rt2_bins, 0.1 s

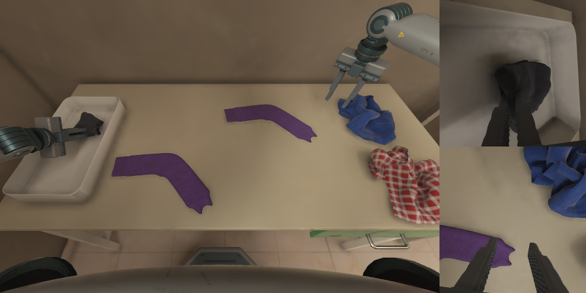R 665 -427 948, 0 0 -100, -67 -75 0, 50. L 603 546 833, 70 0 -71, 71 1 70, 10. Base. Head 0 55. Camera 127 1 1423, 57 0 -82, 0 -100 0

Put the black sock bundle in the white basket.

0 128 128 128 128 128 128 155 128 128 128 129 127 128 216 128 128 128 128 128
